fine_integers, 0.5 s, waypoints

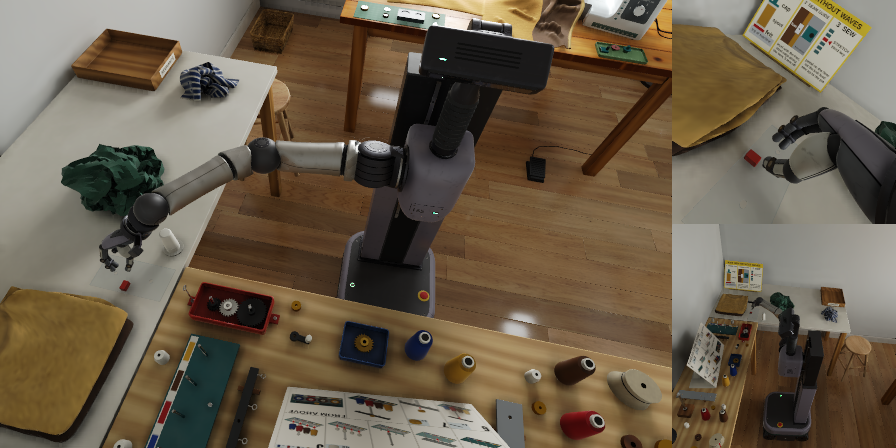R 397 -730 853, 35 -1 -93, 2 -100 2, 20, tips 13 23 104, 20 56 105, 6 56 105, -8 34 55. Base. Camera 761 -202 1728, -55 -3 -83, -14 99 6
39699,-72955,85340,30715,448,5629,2026,1328,2298,10414,2025,5579,10539,567,5587,10540,-816,3406,5537,0,0,0

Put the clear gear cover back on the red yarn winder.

41556,-73753,79120,30710,-1106,6001,2014,1317,2337,10435,2029,5517,10543,565,5605,10547,-814,3406,5547,-12,-16,0
